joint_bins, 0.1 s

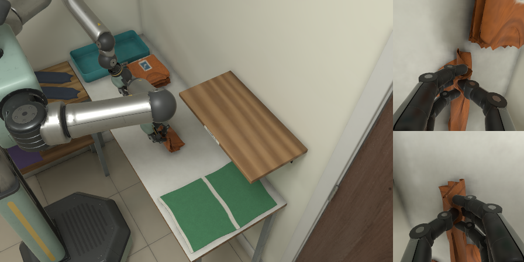R joints 93 22 -123 110 -61 -28 -2, 502 -118 869, 33 -6 -94, -94 2 -33, 0, tips 0 -8 144, 23 0 144, 0 10 148, -23 -2 145. L joints 93 37 -124 114 -52 -30 -20, 510 183 868, 34 0 -94, 94 -2 34, 2, tips 0 7 144, 23 4 144, 0 -13 147, -23 -2 145. Torso joints 802. Base. Camera 105 -1028 2130, 33 53 -78, 85 -52 1

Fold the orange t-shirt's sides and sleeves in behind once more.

128 129 128 128 129 129 128 0 128 128 128 128 128 128 128 128 128 128 128 128 128 127 129 125 129 130 126 0 128 128 128 128 128 128 128 128 128 128 128 128 128 128 128 128
